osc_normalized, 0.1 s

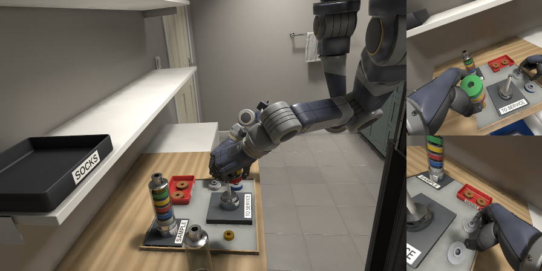R 466 -166 70, -1 25 -97, 100 10 1, 31, tips 15 14 125, 16 78 126, 6 43 73, -10 40 65, -21 39 59. L 400 104 232, 0 -38 -93, -100 0 0, 41, tips 15 -17 124, 24 -73 125, 7 -74 125, -10 -43 56, -22 -42 51. Base. Camera 346 735 632, 18 -90 -40, -98 -15 -10

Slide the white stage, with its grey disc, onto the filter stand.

[0.050, -0.004, 0.010, 0.071, 0.015, -0.035, 0.09, 0.000, 0.000, 0.000, 0.000, 0.000, 0.000, 0.000, 0.000, 0.000, 0.000, 0.000, 0.000, 0.000, 0.000, 0.000, 0.000, -0.003, 0.000, 0.000, 0.000, 0.000, 0.46, 0.000, 0.000, 0.000, 0.000, 0.000, 0.000, 0.000, 0.000, 0.000, 0.000, 0.000, 0.000, 0.000, 0.000, 0.000, 0.000, 0.000, 0.000]
